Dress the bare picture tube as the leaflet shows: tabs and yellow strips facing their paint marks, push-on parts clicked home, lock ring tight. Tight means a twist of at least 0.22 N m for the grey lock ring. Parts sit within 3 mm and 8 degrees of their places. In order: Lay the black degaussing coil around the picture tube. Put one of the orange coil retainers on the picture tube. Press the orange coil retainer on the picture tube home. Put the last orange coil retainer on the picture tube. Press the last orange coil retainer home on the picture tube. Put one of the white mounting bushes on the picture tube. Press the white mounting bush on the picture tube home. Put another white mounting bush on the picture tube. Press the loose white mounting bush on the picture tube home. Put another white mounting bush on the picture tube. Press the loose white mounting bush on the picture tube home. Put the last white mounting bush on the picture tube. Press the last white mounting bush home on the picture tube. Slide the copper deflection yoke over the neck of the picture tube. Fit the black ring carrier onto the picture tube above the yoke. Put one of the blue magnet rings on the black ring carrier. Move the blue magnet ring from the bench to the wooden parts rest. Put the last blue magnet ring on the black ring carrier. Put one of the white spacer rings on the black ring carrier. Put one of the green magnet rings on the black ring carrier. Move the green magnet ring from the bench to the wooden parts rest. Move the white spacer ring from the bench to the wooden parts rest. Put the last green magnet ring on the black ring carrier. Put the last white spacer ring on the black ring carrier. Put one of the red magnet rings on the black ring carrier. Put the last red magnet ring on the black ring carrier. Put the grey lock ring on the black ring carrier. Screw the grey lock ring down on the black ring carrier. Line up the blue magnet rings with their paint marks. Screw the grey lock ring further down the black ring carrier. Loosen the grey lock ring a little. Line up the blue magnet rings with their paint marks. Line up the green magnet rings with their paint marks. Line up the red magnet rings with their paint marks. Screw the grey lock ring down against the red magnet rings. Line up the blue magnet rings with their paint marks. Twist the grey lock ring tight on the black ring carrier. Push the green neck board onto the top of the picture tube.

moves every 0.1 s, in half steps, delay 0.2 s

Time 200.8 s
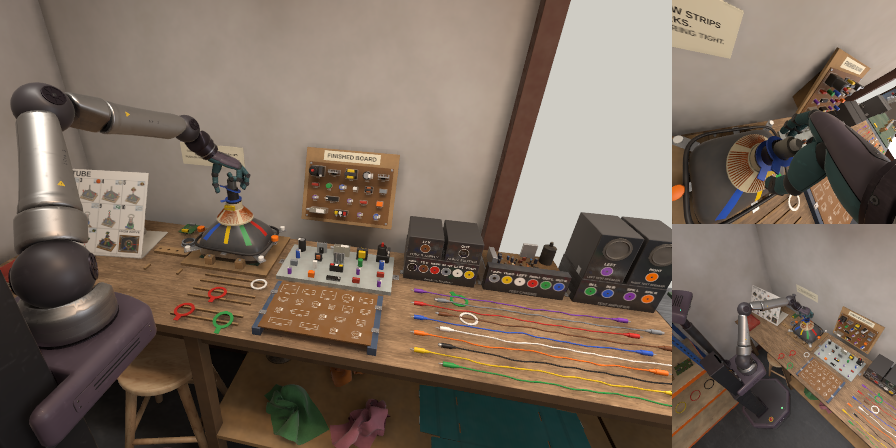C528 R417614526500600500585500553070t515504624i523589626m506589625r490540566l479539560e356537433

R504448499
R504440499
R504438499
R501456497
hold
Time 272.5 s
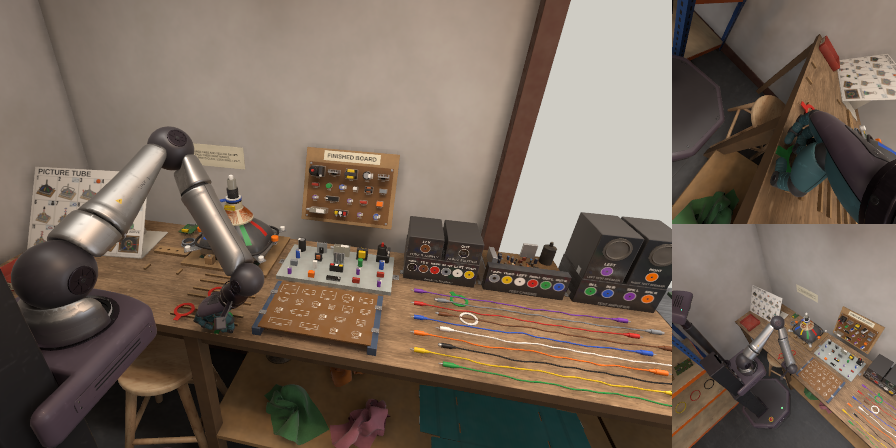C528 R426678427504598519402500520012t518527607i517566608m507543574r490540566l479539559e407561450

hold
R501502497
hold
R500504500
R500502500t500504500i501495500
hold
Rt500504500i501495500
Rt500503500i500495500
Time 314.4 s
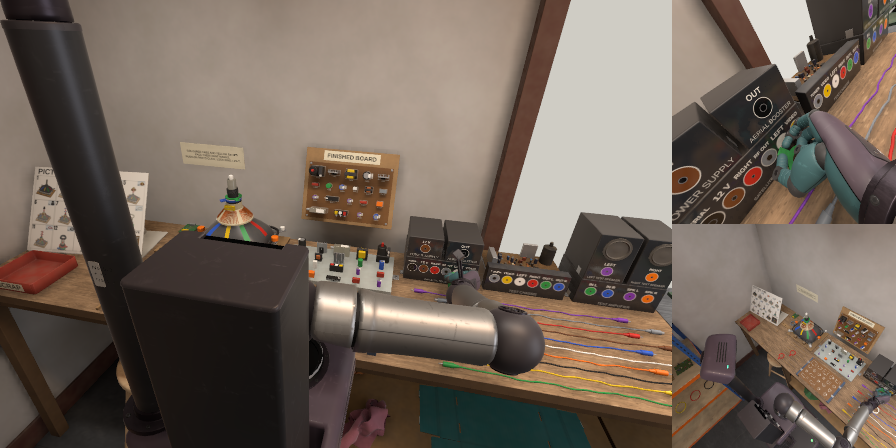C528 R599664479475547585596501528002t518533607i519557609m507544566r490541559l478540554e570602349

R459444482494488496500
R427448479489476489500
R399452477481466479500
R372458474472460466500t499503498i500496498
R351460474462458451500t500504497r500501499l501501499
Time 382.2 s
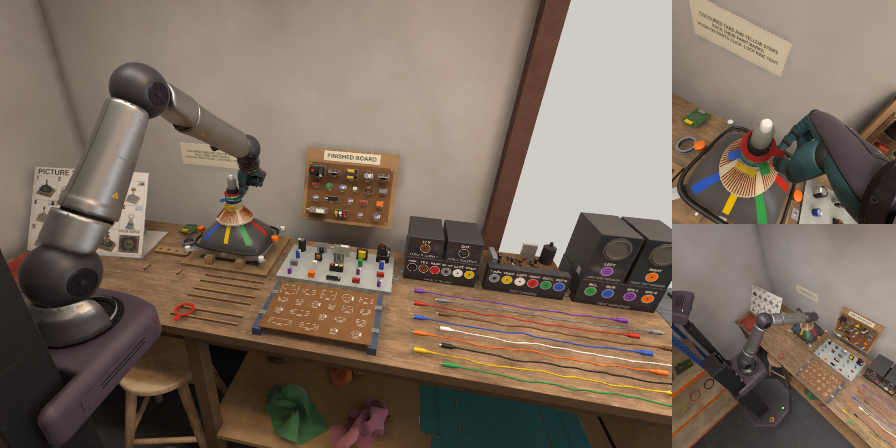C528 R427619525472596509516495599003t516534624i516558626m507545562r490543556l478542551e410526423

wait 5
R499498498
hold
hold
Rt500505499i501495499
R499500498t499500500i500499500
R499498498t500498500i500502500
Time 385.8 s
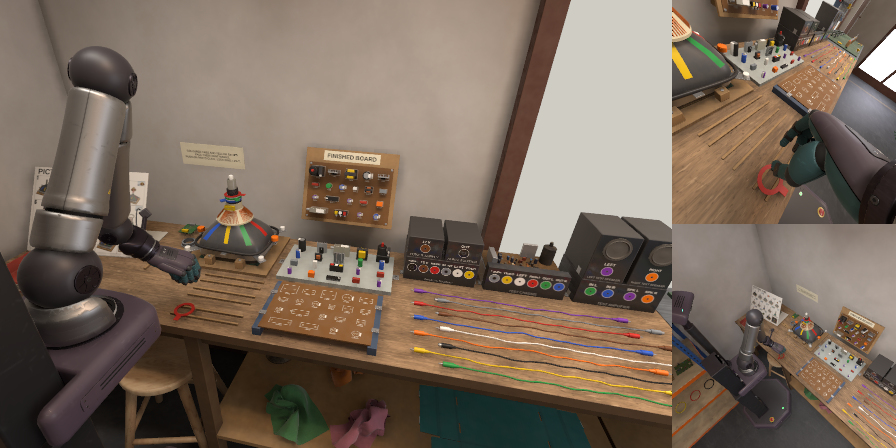C528 R400655445501597523600499499013t515527624i516567625m507544574r490540566l479539560e397522422

R478536455496526501500
hold
hold
hold
R501500497
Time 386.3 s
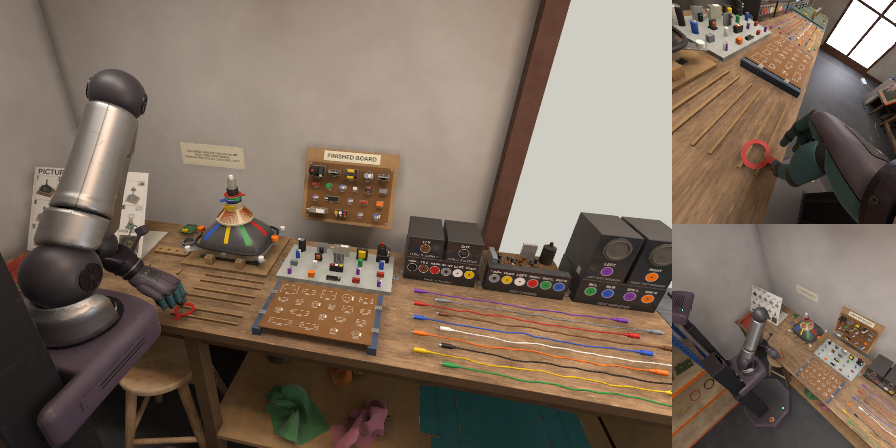C528 R396662436504598521598500481013t515527624i516567625m507544574r490540566l479539560e394530432

hold
R501502497
R501516497
R499534498500502500500e500540539
R499546498e496552551
R501548497
R501542497
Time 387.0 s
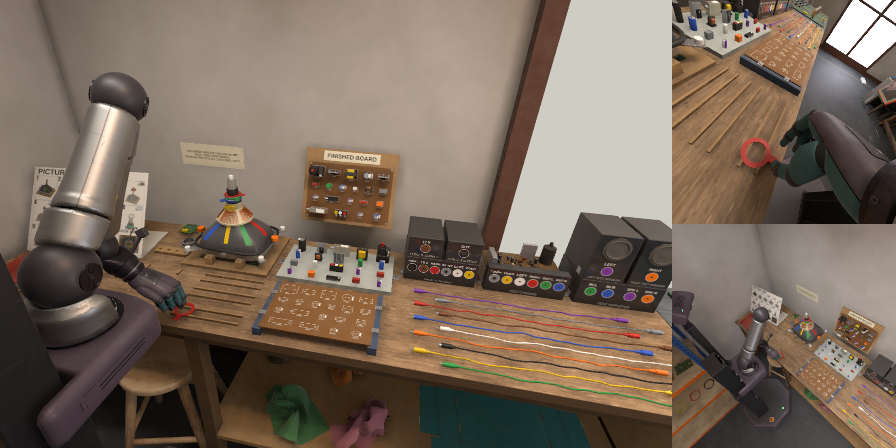C528 R396665436504598520598500480013t515527624i516567625m507544574r490540566l479539560e394535437

R501534497
R501526497
R501520497t500504500i500496500
R501514497
R501510497t500504500
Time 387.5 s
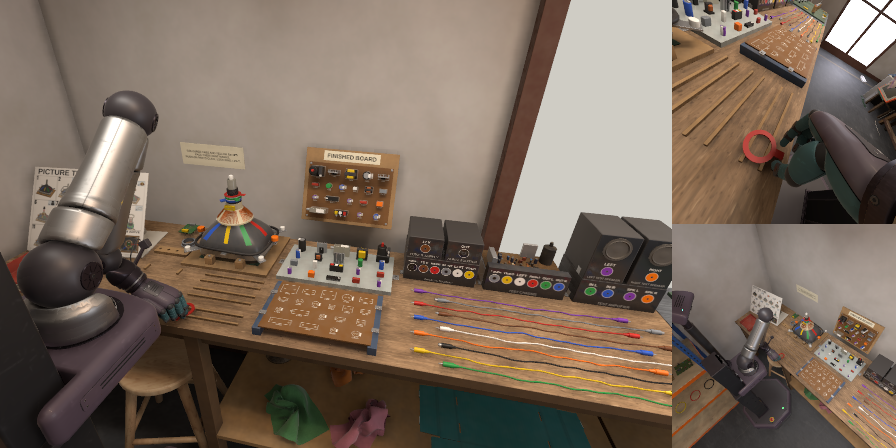C528 R396673436504598520598500480013t515527624i516567625m507544574r490540566l479539560e393542443

R501506497t500503500i500496500
Rt500503500i500496500
Rt499503500i500496500
Rt499504500i500496500
Rt499504500i500495500
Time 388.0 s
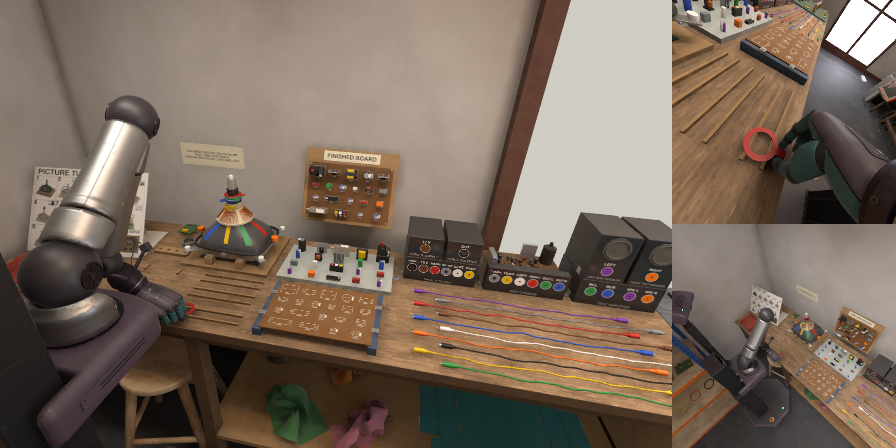C528 R396675436504598520598500480005t516532624i516560625m507544574r490540566l479539560e393544444

Rt500504499i501496499
R501500497t501512496i502489496m500500497r500501498l500501498
R501488497t502521492i504482492r500500497l501500497
R503470501t502523491i503480491m500500497l501501497
R508442514500492500500t501515495i501486494m500500497r500500497l501501497
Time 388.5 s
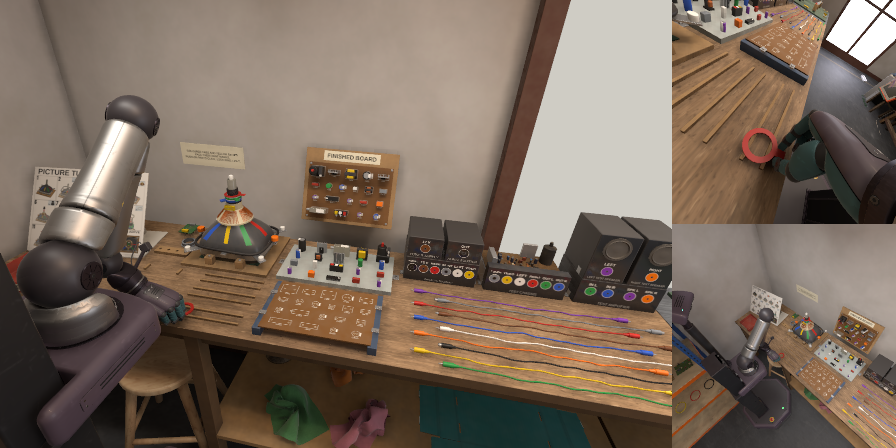C528 R396675436504598520598500480002t515533624i516558625m507544573r490541565l478539559e393543444

R513418534500482500500t502508498i501492497m500500497r500500497
R521394554502468499500m500500497l500500498
R527380569506454500500m500500497r500500497l500500498
R532370582510438498500t501509497m500500497l500500498
R536366589514426497500
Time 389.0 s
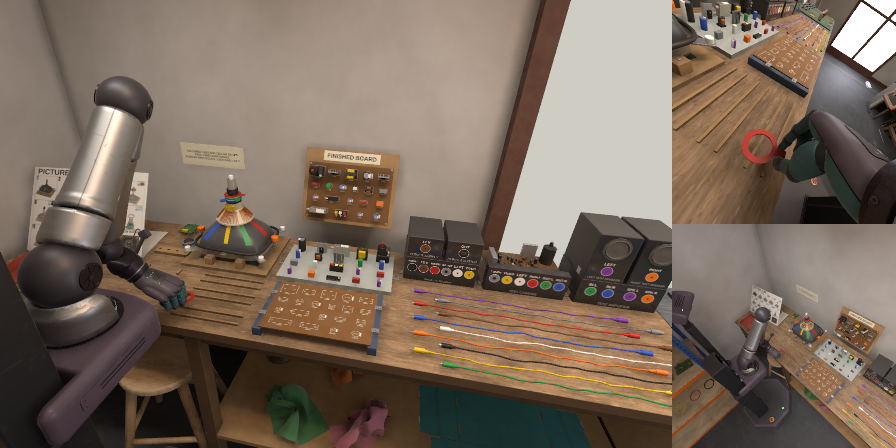C528 R397661442502598521600500490002t515534624i516558625m507544568r490540561l479540555e397526427

R537364595515418494500m500500497r500501498l500501498
R537364597517414494500t501510497i501490497m500500497
R539366601518414491500t502512496i502488496
R540368603518416491500t502515495i503486495m500501498r499501499l500501499
R538374605515420490500t502517494i503484493
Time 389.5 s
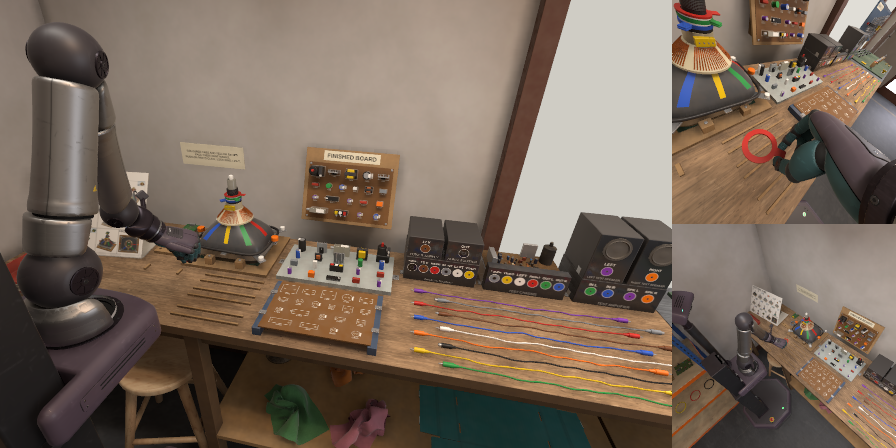C528 R404635461491596528592497540002t515534624i516558625m507544564r491541557l478541552e395509390

R538380605513426489500t502520493i503481492r499501499
R543386610506432489500t503521492i503480491r500501499
R545390616500440489500
R545396626495448491500r500501499
R543404633486458492500t505518493
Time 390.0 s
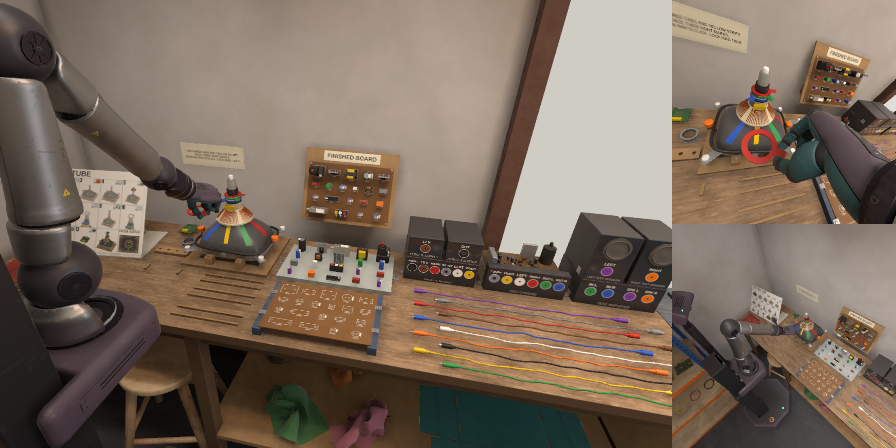C528 R411611482482594529559486580001t515535624i521557625m507545563r490542556l478542551e393507381

R544420635482464492500t507510497i494487495
R544440631478470493500t509506499i493491497
R541464623479470495500i494491496
R538486614484470498500i499491497
R531510597489470500500t501510497i500492497
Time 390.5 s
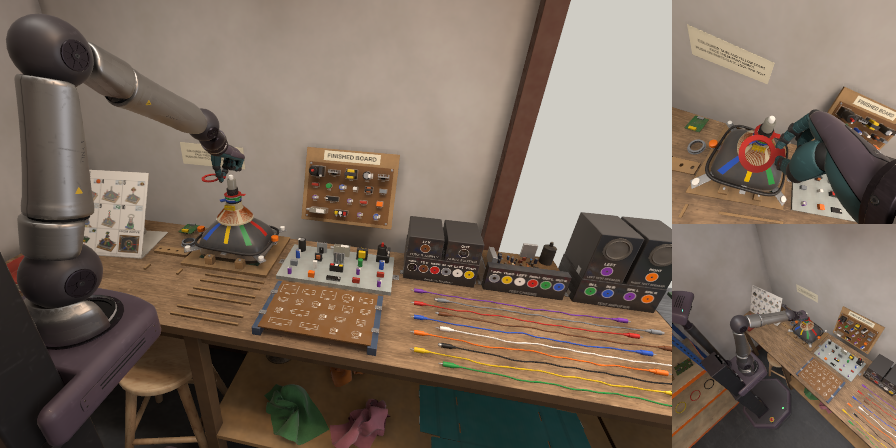C528 R420595508480597513533494594002t517534624i517558626m507545563r490543556l478542551e399512400

R524526579496474500500
R516526552498482501500
R508516527500490500500
R504506509t499509497
hold
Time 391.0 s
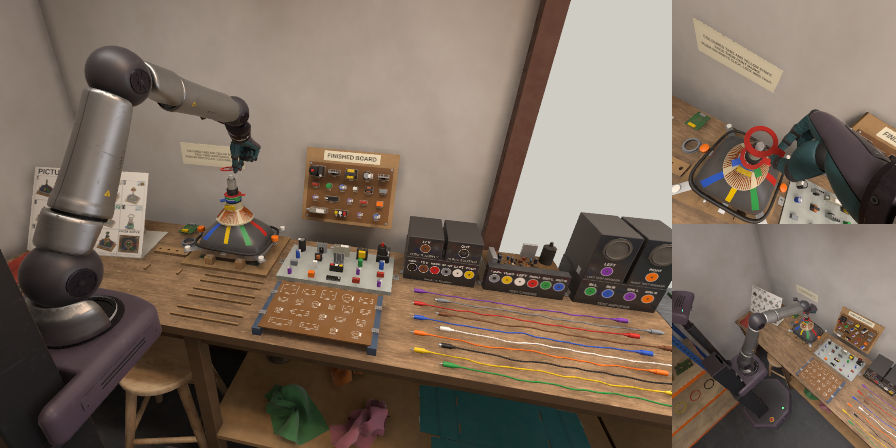C528 R426597525479598503516501599002t519534624i516558625m507545563r490543556l478542551e409521415

hold
hold
R500500500507478495500
R501502497512460491500
R501504497512460491500t499508498
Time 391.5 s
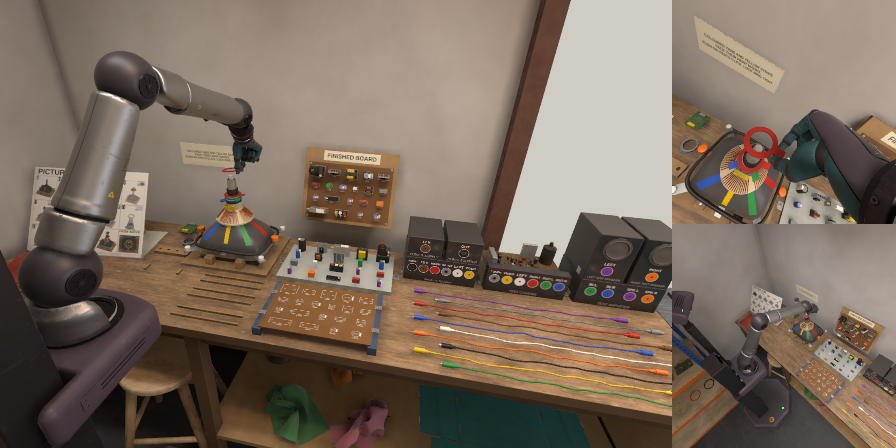C528 R426598525480598503515500599002t518534624i516558625m507545563r490543556l478542551e410521416

R503506497
R499516498
R497528499501496497500
R499542498
R499550498
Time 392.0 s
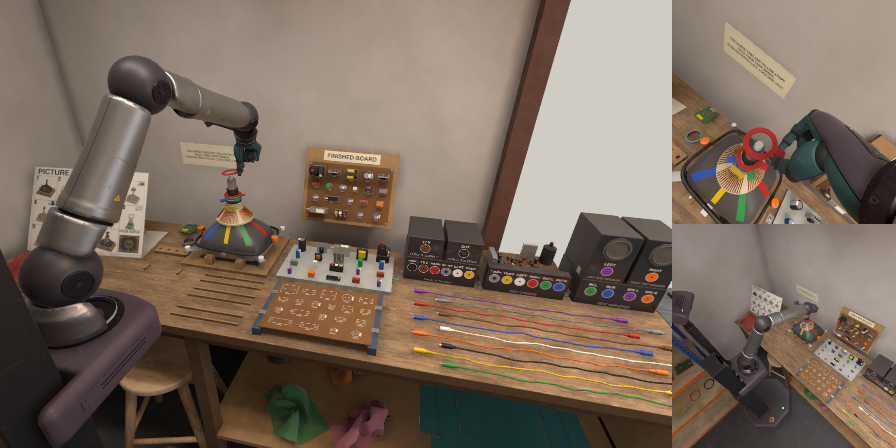C528 R426600525483598504496495600003t517534624i516558625m507545563r490543556l478542551e415523416

R501550497
R499544498
R499534498
R499524496t499509497
R501516497
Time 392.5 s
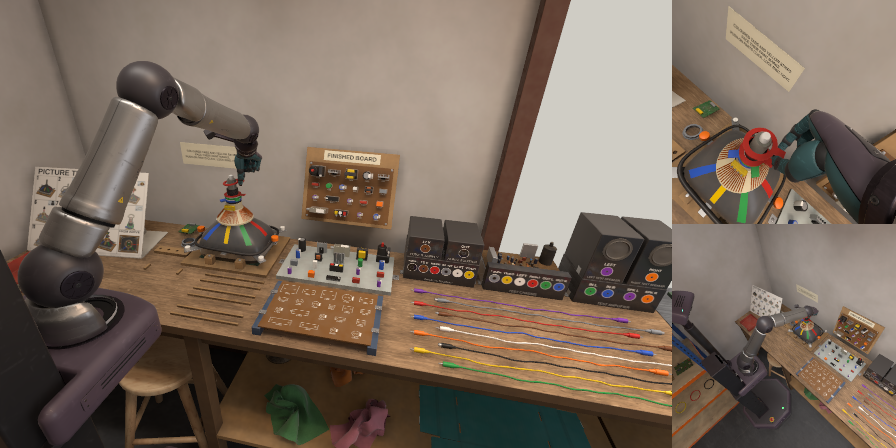C528 R426609526484599504495495600003t517534624i516558625m507545563r490543556l478542551e417525418

hold
R499504498
hold
hold
hold
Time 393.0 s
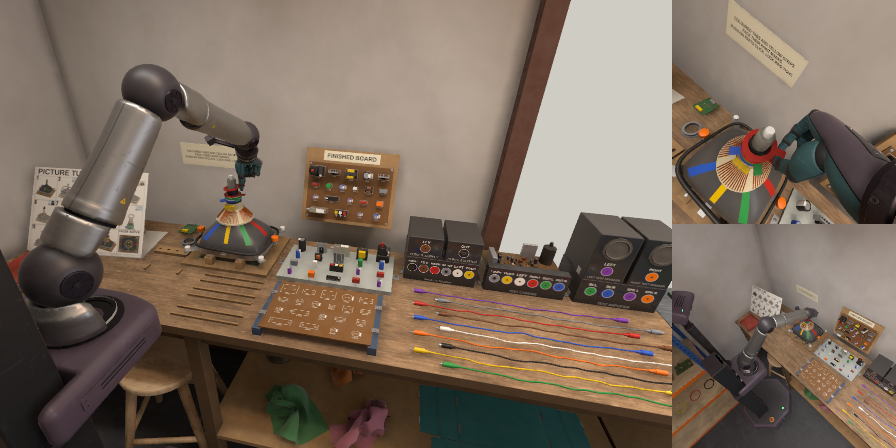C528 R426612525484599504495495600003t516534624i516558625m507545563r490543556l478542551e418526418

hold
R499498496500520496500
R496498495500536494500
R496496495500536494500
hold
hold
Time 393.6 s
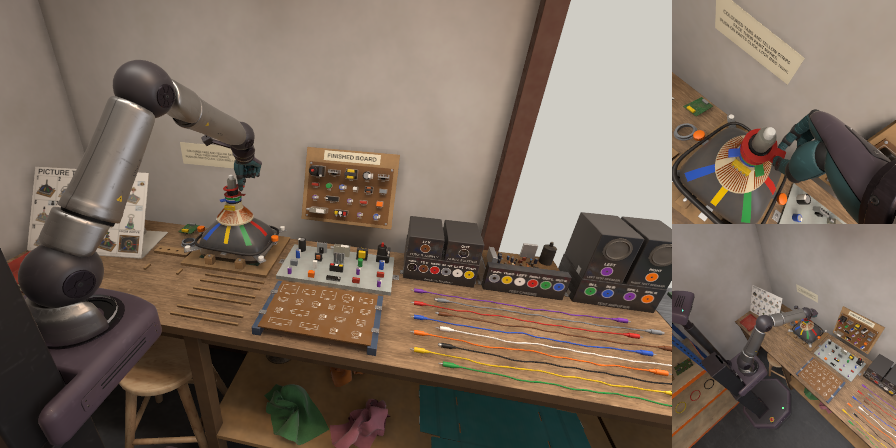C528 R426612525487599506508495600003t515534624i516558625m507545563r490543556l478542551e412523418

R501498497
hold
hold
R501498497501502502500
R503500497
R505500496502504506500
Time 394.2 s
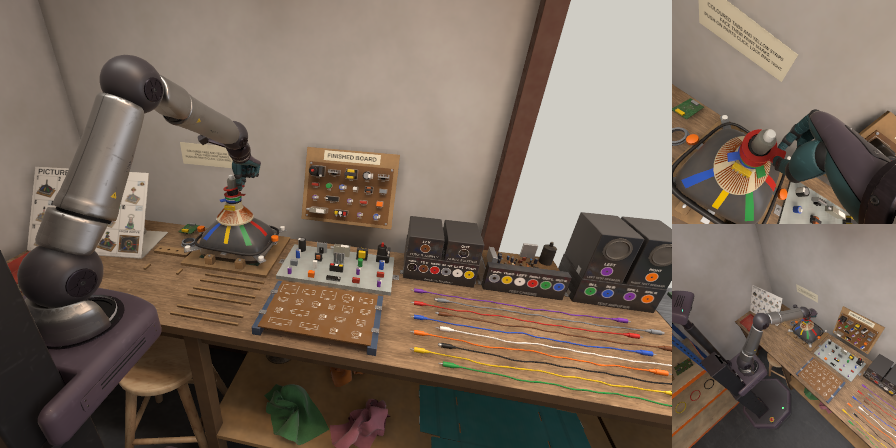C528 R426612525488599506513495599003t515534624i516558625m507545563r490543556l478542551e410523418

R505502496501502508500
R505504496501502508500
R505504496501500508500
R503506497502500510500
R503506497502500510500
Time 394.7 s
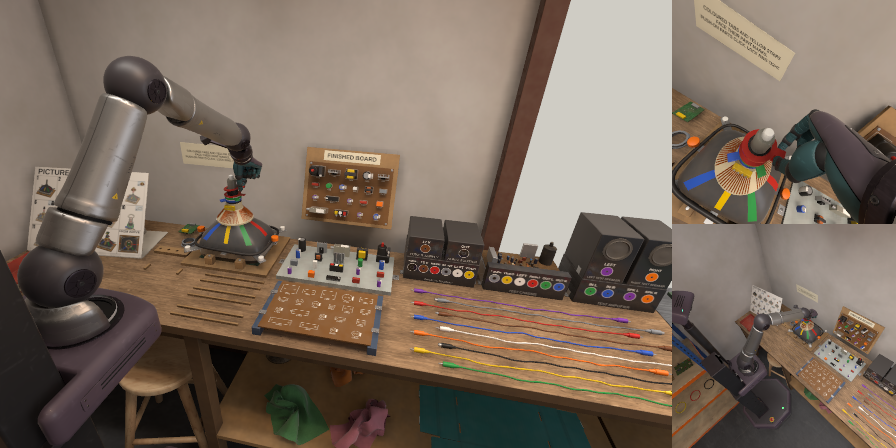C528 R426613525484598507514495599003t515534624i516558625m507545563r490543556l478542551e412523418

R504508499502500510500
R502508499502500512500
R504508499502500512500
R501508497502500512500
R501508497502500510500
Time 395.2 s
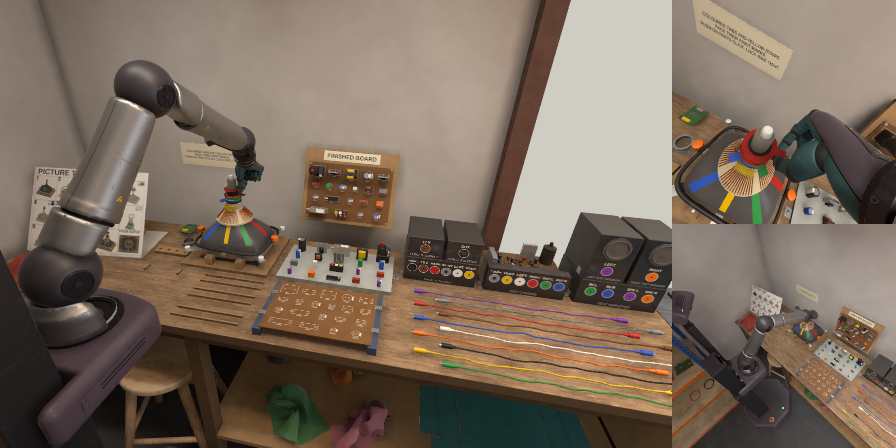C528 R427614525476597509515495599003t515534624i516558625m507545563r490543556l478542551e417525418

R501508497501500508500
R501506497500500506500
hold
hold
hold
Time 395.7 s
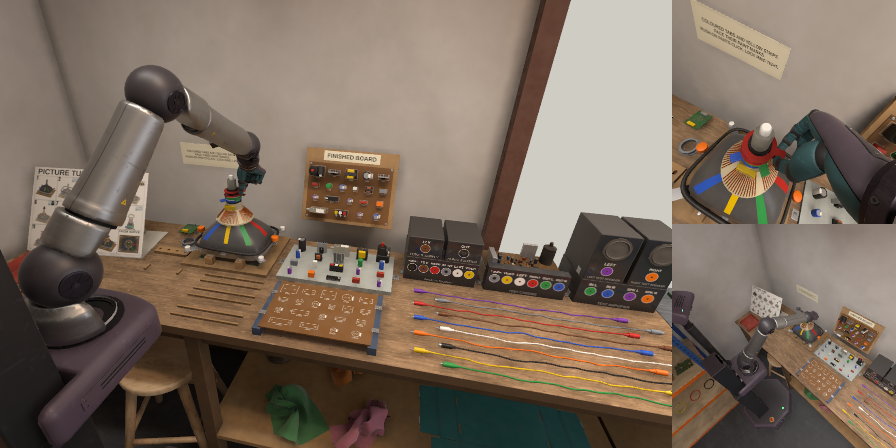C528 R427616525471595509515495599003t515534624i516558625m507545563r490543556l478542551e420527418

R499504498
R499508498
R499512498
R499510498
R499508498
R499506498
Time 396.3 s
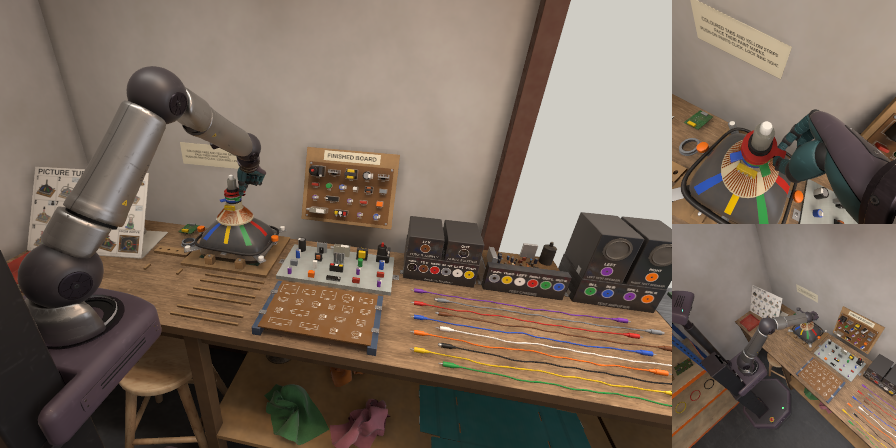C528 R427617525471595509515495599003t515534624i516558625m507545563r490543556l478542551e421527418

hold
hold
hold
R500500496t501506498i501493498
R500502496t500502499i500498499
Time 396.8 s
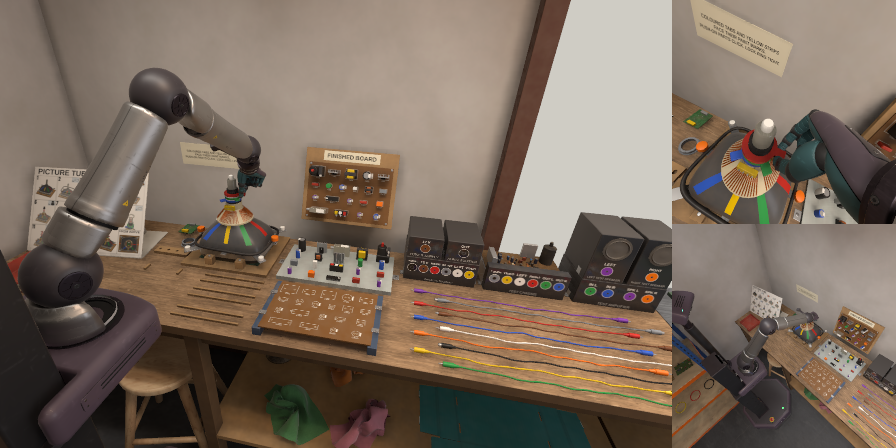C528 R427618525471595509515495599003t515534624i516558625m507545563r490543556l478542551e421528418

R499500498t500499500i500501500
R499498498t500497500i500503500
R501492497
R503486497
R509476496i500502500m500499503r500498502l500499502
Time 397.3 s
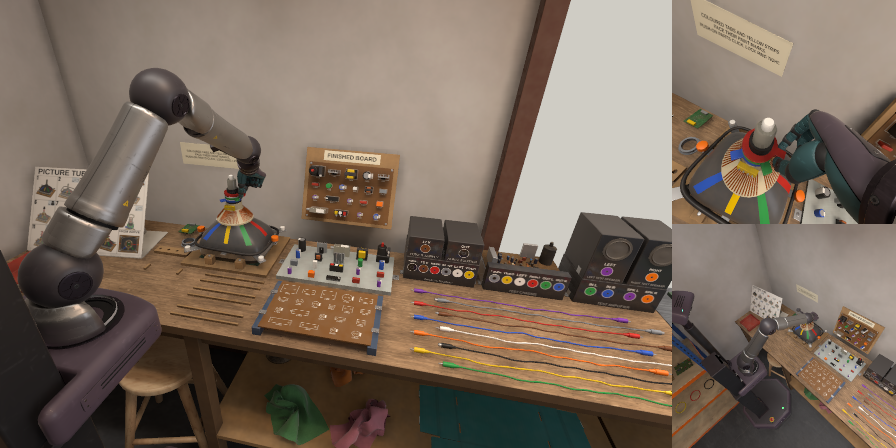C528 R426619525471595509515495599006t515532624i516560625m507545563r490543556l478542551e421528418

R516470496m500499504r500499504l501498503
R514474497m499499508r500497505l501498506
Ri499501500r500499506l500500504
R504492499m500500503l500500503
Rm500500502r500501503l500500502
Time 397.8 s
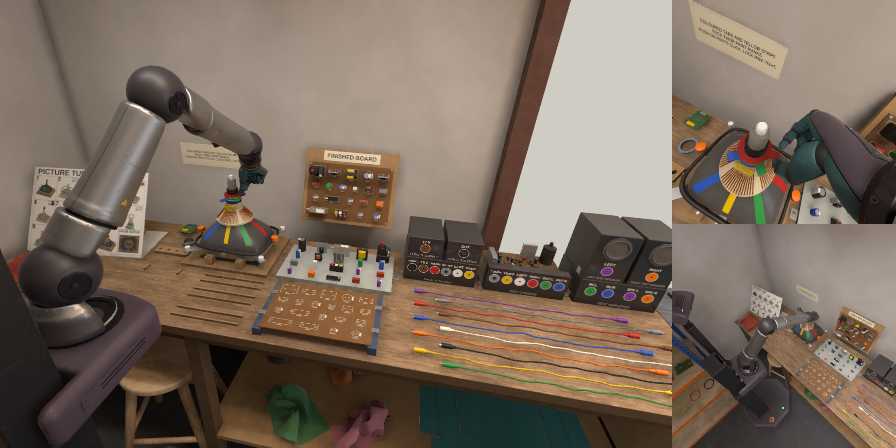C528 R428614525471595509515495599007t515531624i516563625m506544569r490540560l479540555e420526417

Rm500500502r500500502
Rr500500502l500500501
Rm500500502l500500501
Rt499495501i500506501m500500505r500500501
Rt499483503i499520503m499504522
Rt499468501i505533501m498525543
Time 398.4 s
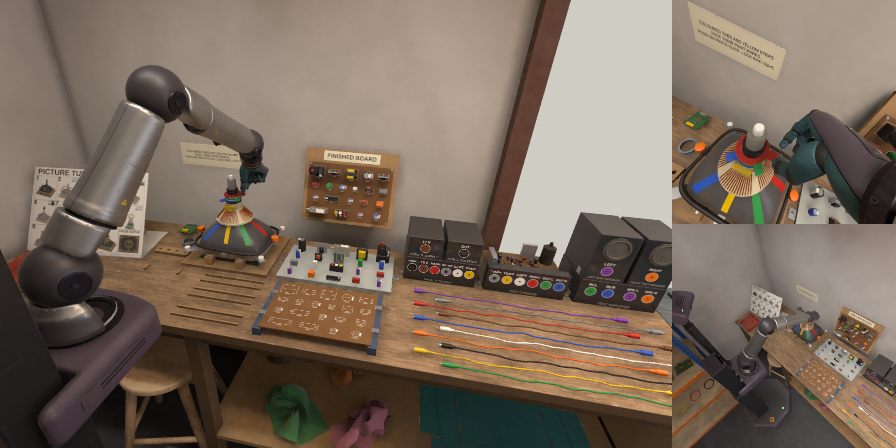C528 R429614525471595509515495599009t515530624i515565625m506543574r490540565l478540559e420526417

Rt500464498i505532498m497553546l501499501
Rt501473496i506523496m501553529
Ri505511497m502540509
Ri504504499m502518501
Rt500498500m501508500
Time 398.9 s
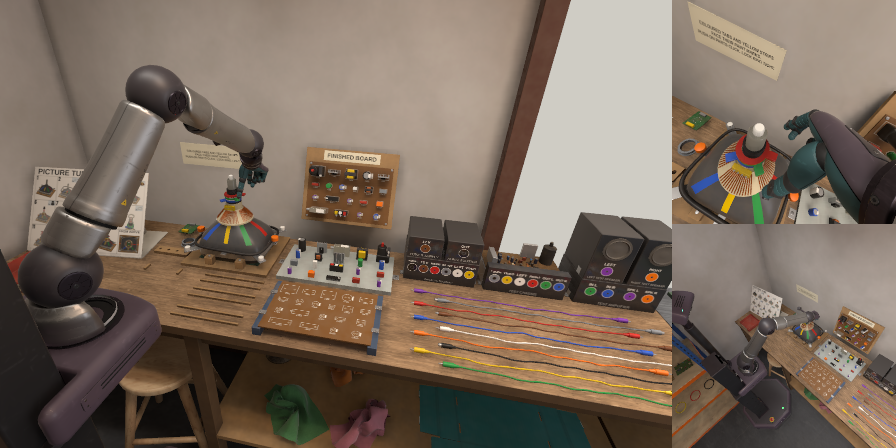C528 R429614525471595509515495599096t515490623i521605625m505598625r490540566l479539560e420526417

hold
hold
R485480499501494497500t500511502i500495501m500494500
R467460504500488496500t500512502i500488501m500488500
R445440508500480494500t500514501i500487501m500489500
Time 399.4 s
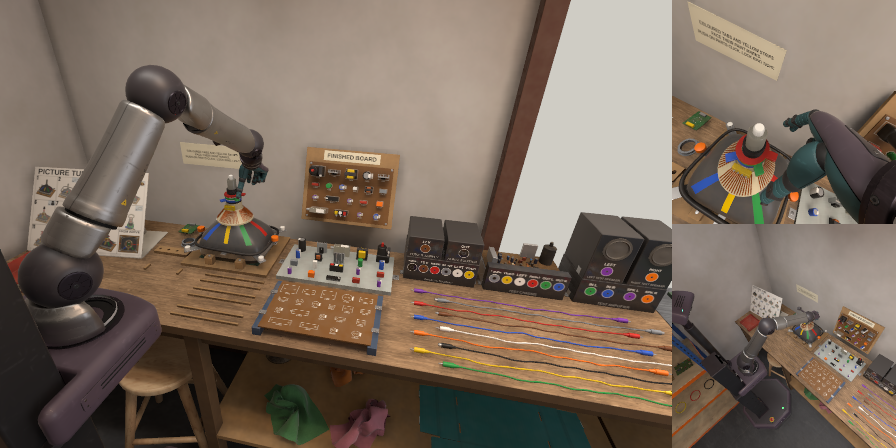C528 R429614525471595509515495599096t515490624i524604625m506605625r490540566l479539560e420526417

R427434511497474493500t500511500i500489500m500489500
R410440511498466490500t500509500i500489500m500488500
R397452512498462488500t500501500i500501500m500497500
R387478512499458487500t500507500i500497500m500497500l500500499e463500521
R378504513499458487500t500503500i500497500m500496500l500501500
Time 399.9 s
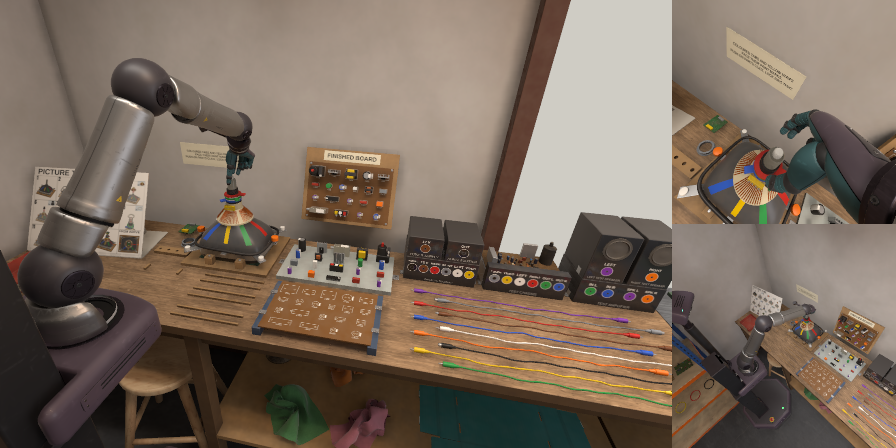C528 R415603527475597503496496600065t515507625i524587626m506587626r490540566l479539560e414524417

R373538510501458487500i500497500l500501500
R371566511501458487500t500501500i500496500l500500501
R375592510501458487500t500507499m500497499l500500499
R381610509504458488500t500501500m500499500l500499500
R392626509504458488500t500506499i500497499m500496499l500500499
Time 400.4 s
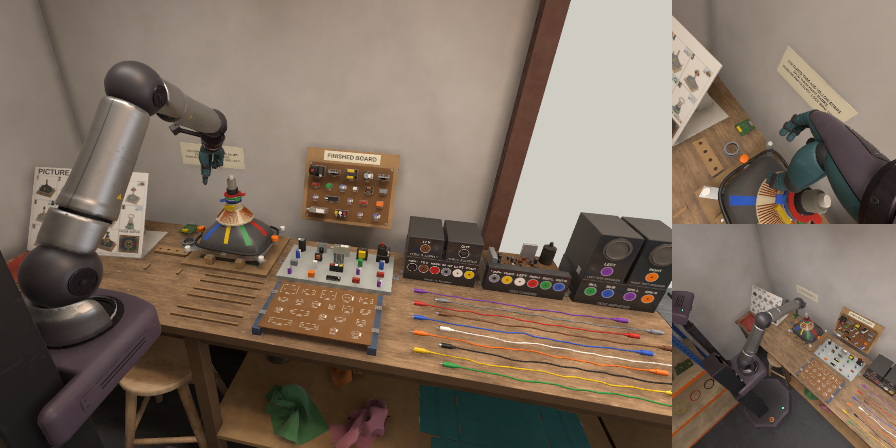C528 R390610530485599497467498594057t515511625i523583626m506583625r490540566l478539560e408527425

R401636510506458487500t500497500i500500499m500501500l501500500
R415642513506458487500i500501500m500501500
R427644515506458489500
R446640516507460491500
R462632519507462491500
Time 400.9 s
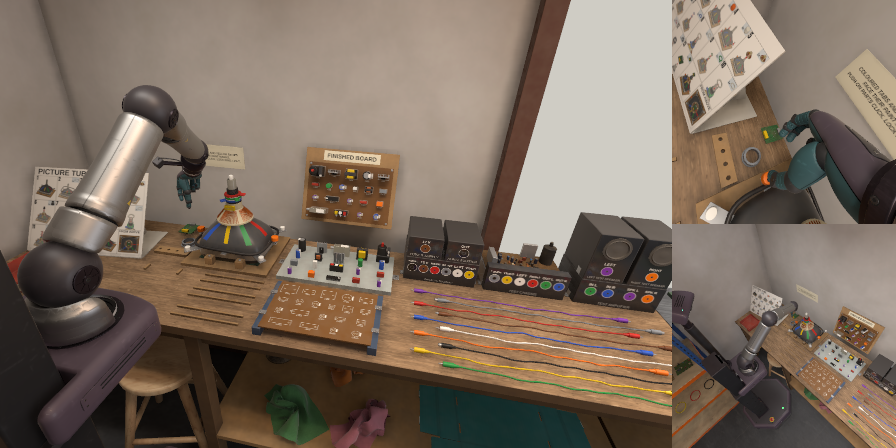C528 R371637533495600497441500581056t515511624i524583625m506583625r490540566l479539559e407541440

R482614520506470493500
R496594519505478496500
R502562512503486497500
hold
R503510501
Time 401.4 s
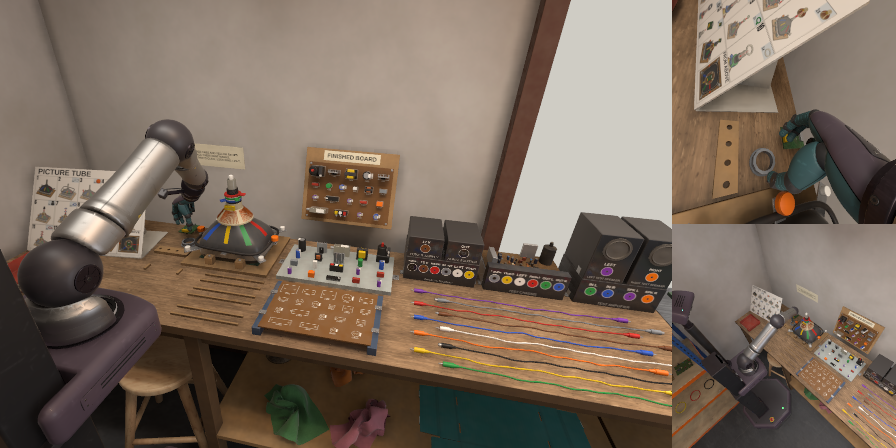C528 R367659538500600499426500567057t515511624i524583626m506583625r490540566l479539559e408559450

hold
hold
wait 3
R501516497
R501536497
R501550497
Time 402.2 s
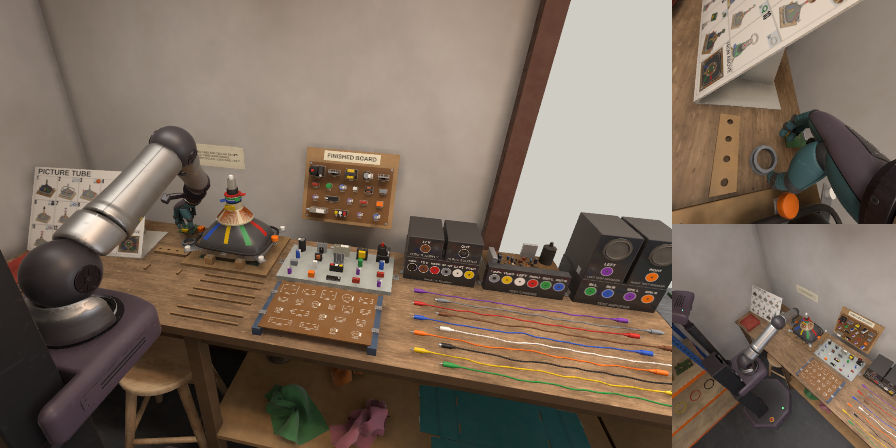C528 R367661538500600500425500566057t515511624i524583626m506583625r490540566l479539559e408561451

R501550497503500501500
R501544497
R501536497
R501528497
R501520497t500505500i500495500m500495500
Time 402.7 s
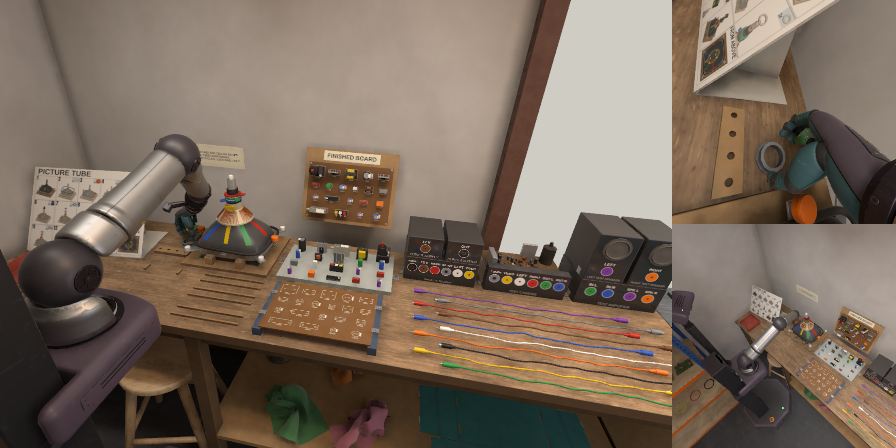C528 R367670538500600500425500566057t515511624i524583626m506583625r490540566l479539559e410567453

R501514497
R501510497t500505500i500495500m500495500
Rt500504500i500495500m500495500
Rt500504500i500495500m500495500
Rt500499500i500495500m500501500
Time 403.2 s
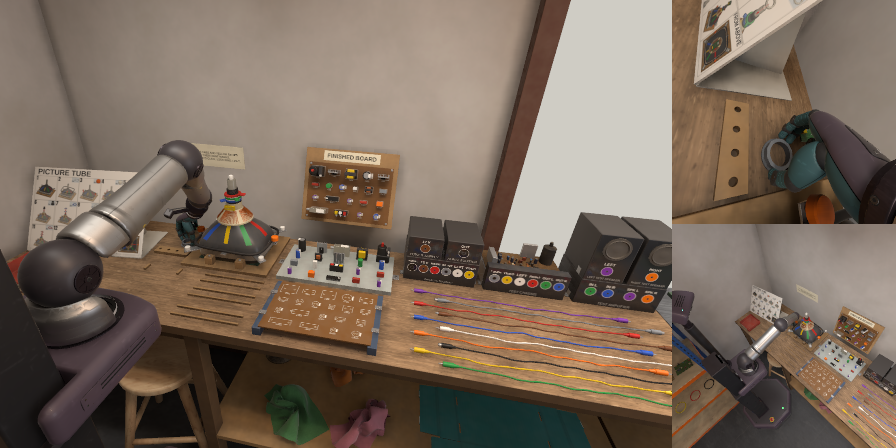C528 R367674538500600500425500566047t515516624i523578626m506578625r490540566l479539559e410570454

Rt500504500i500498500m500499500
Rt501512498i500496499m500495499r500500498l500500499
Rt502521496i499492498m500491497r500500497l500500497
R501496497t502521496i499491498m500491497
R501484497t501521496i499489498m500489497r500500497l501500497
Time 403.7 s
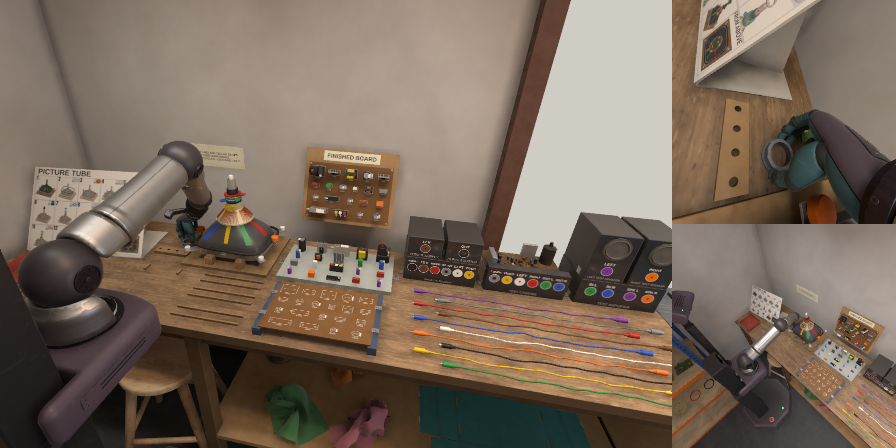C528 R367674538500600500425500566043t515517624i524575626m506576625r490540565l479539559e410570454

R499466498r500500497
R490442491500498500500l501501498
R481418484500494500500r500500497l500500498
R482394477500488500500
R492374473500484500500r500501497l500500498
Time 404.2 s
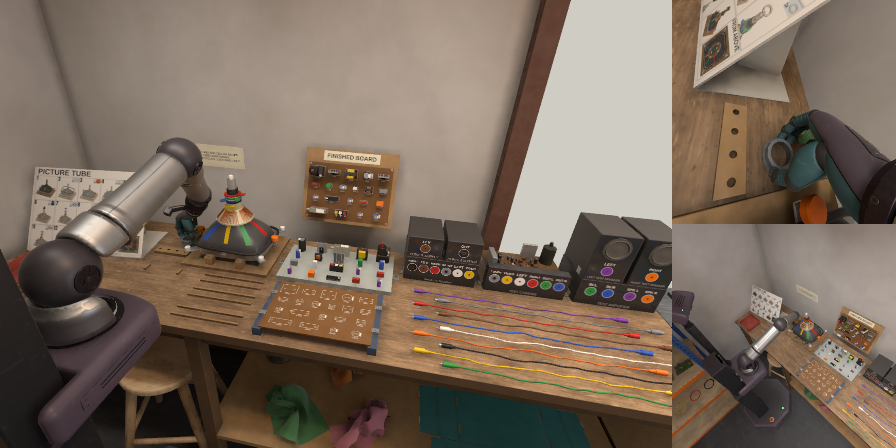C528 R367669537500600500425500566042t515518624i524574625m506575625r490540561l479540555e409564452

R512356476500480500500
R527346477498478501500
R546342480498476501500r499501499l500501499e514430452
R561342481498476501500e516440453
R573344485500476500500e520452458
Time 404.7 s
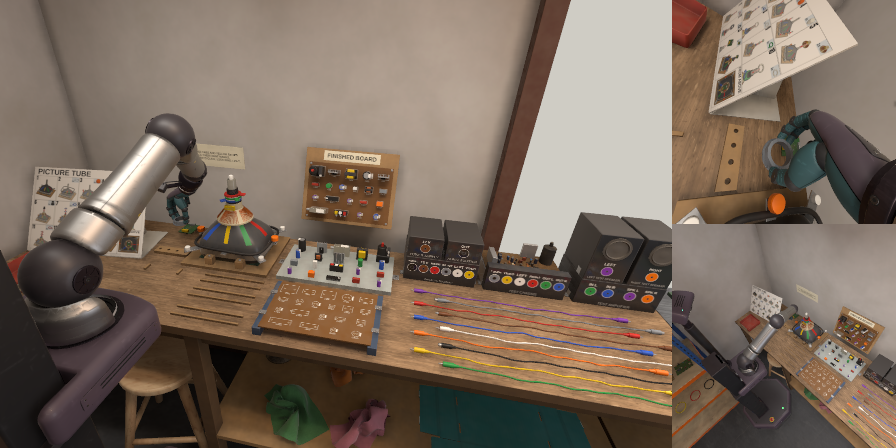C528 R367643533500600501418500557042t515518624i524574625m506575625r490541557l479540552e411548443

R584348485500476500500t502521496r500501499l500501499
R593352486500474500500
R602360486500474500500
R606372487498474501500
R611386487497476499500
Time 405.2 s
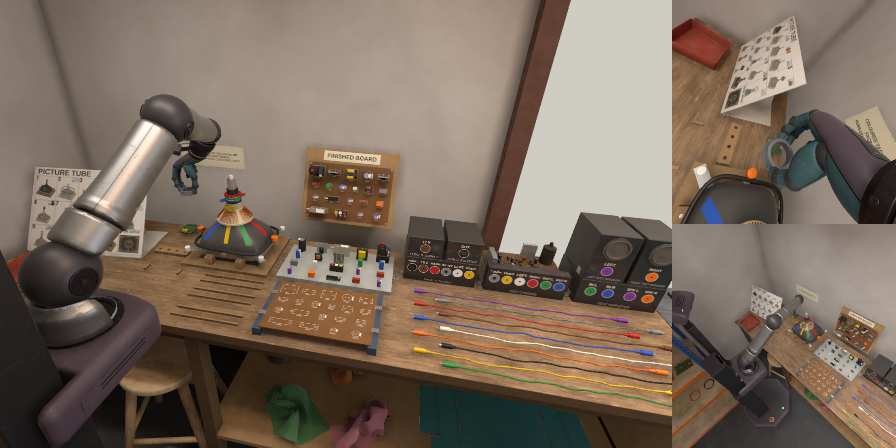C528 R382613530500600501409500542042t515518624i524574625m506575625r490542556l478542551e416540435

R611408487497476499500
R609430488500476500500
R603458488500478500500
R592482488500480500500
R577508489500482500500
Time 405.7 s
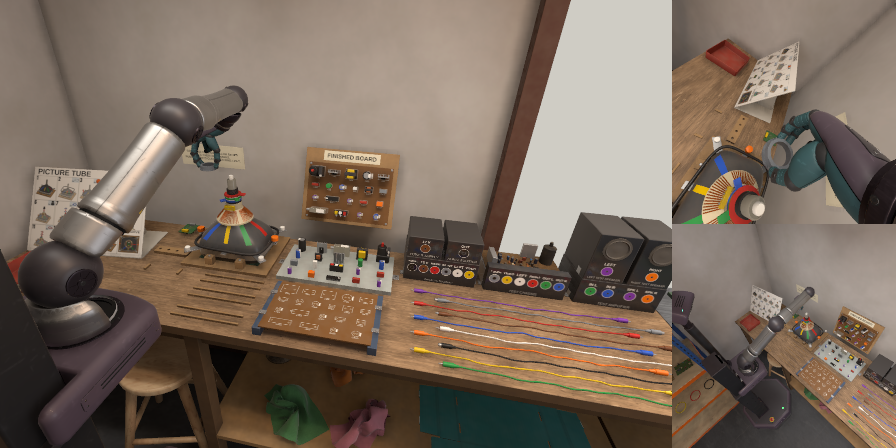C528 R403593528500600500403500526042t516518624i524574625m506575625r490542556l478542551e420546437

R563524491500486500500
R542524492
hold
R507504495499498498500
hold
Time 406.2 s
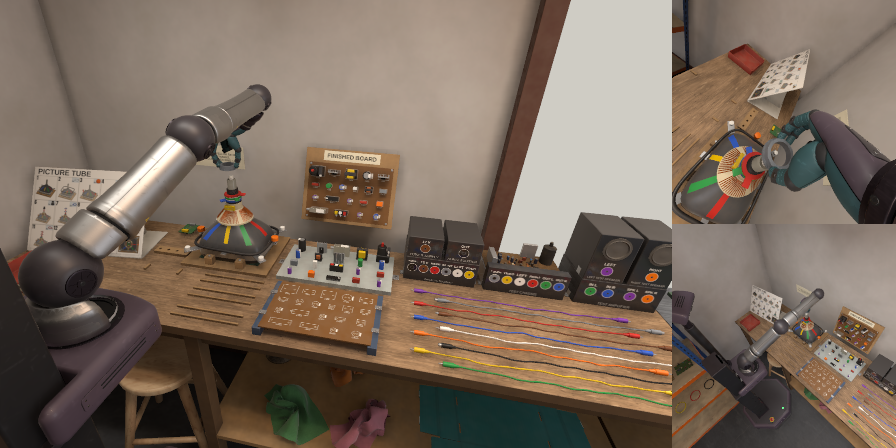C528 R417595527500600501401500516042t516518624i524574625m506575625r490542556l478542551e424553440

hold
hold
R501506497
R501512497499500503500
R501520497
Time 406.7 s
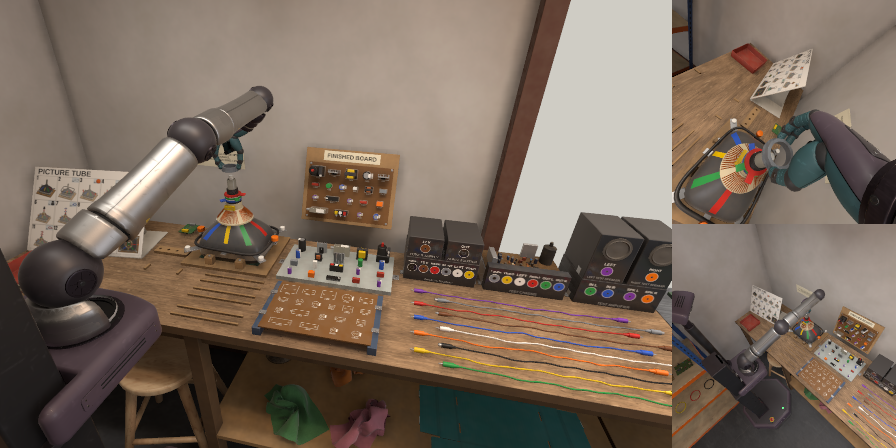C528 R417595526500600500401500516042t516518624i524574625m506575625r490542556l478542551e423553441

R499526496
R499532496
R499538496
R499538498
R499534498
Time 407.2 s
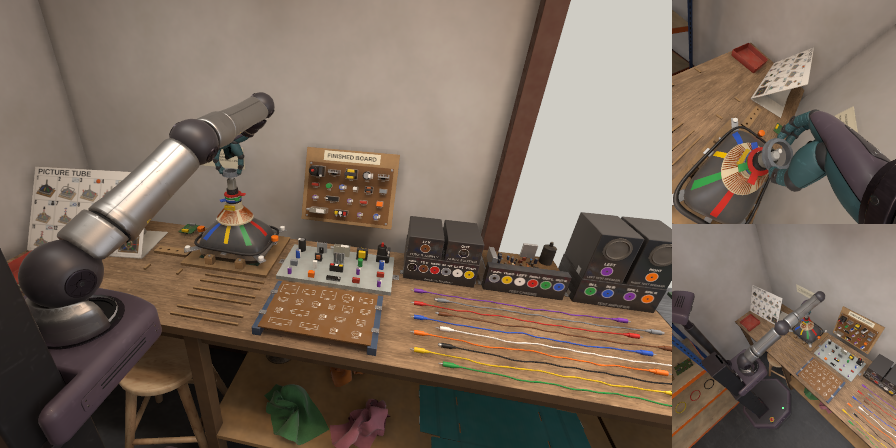C528 R417601526499600499401499516042t516518624i524574625m506575625r490542556l478542551e425554440

R499526498
R501520497
hold
hold
hold
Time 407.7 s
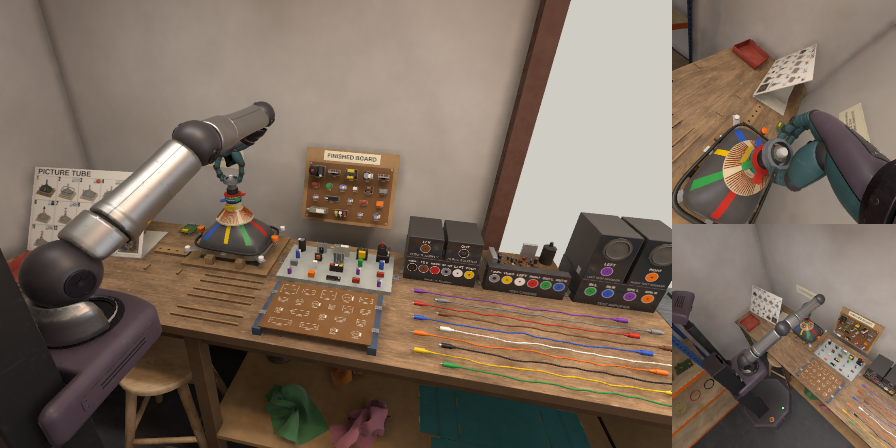C528 R417606526499600499401499516042t516518624i524574625m506575625r490542556l478542551e426555440

hold
R499506496
R499512498
R499518498
R499520498
R499520496
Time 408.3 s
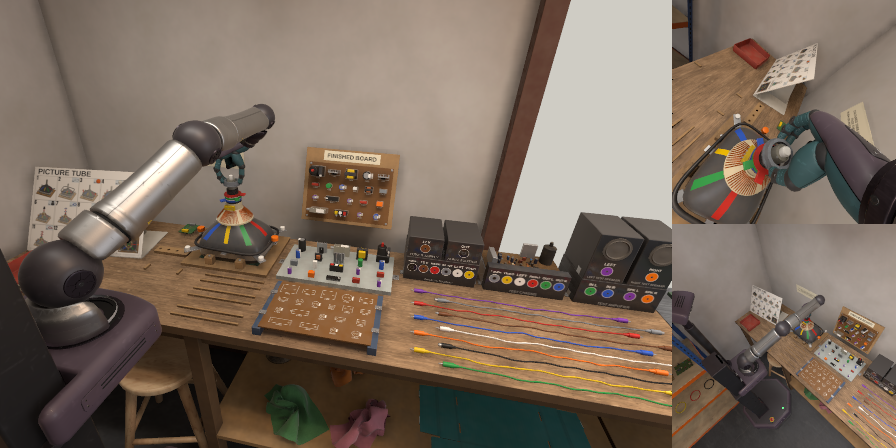C528 R417608526499600500401499516042t516518624i524574625m506575625r490542556l478542551e426555440

R499520496
R501518497
R501518497
R501516497
R499512496
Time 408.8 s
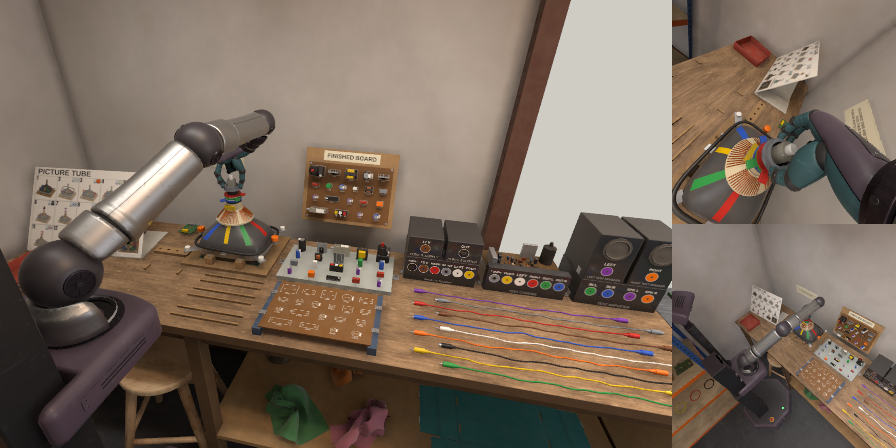C528 R417612526499600500401499516042t516518624i524574625m506575625r490542556l478542551e427556440

R499508498
hold
hold
R499500498502540499500t502522495i498488498r500501500
R499500498501580497500t502523495
R501500497501616497500m499489498
